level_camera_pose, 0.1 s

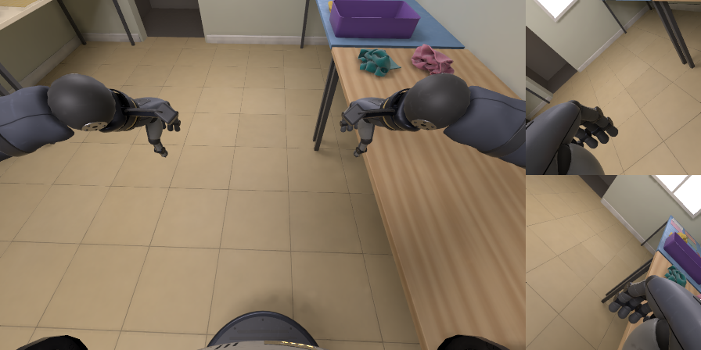R 206 376 392, 0 100 10, -15 -10 98, 59, tips 14 10 124, 21 84 125, 4 84 125, -12 85 121, -28 87 109. L -216 374 390, 0 99 10, -11 10 -99, 60, tips 15 -10 124, 21 -85 125, 4 -84 125, -13 -85 122, -28 -87 109. Base. Head 0 53. Camera 1408, 0 80 61, 100 0 0
R551594348500600510485490598059t500500500i500500500m500500500r500500500l500500500 L446594348500599510489510401060t500500500i500500500m500500500r500500500l500500500 B500500500 E500500

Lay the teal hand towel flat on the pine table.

R551594348500600510485490598060l500501500 B524500500 E500501
